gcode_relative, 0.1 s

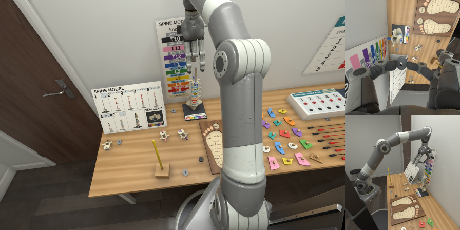R 531 -418 435, -1 1 -100, -74 68 1, 21, tips 0 -25 158, 30 94 176, 0 19 160, -30 98 175. Base. Camera 122 156 858, 46 -44 -77, -76 -64 -8

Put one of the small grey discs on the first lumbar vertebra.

G91 G1 X-1.3 Y-6.3 Z-0.8 A0.4 B0.3 C-0.4 S6.0
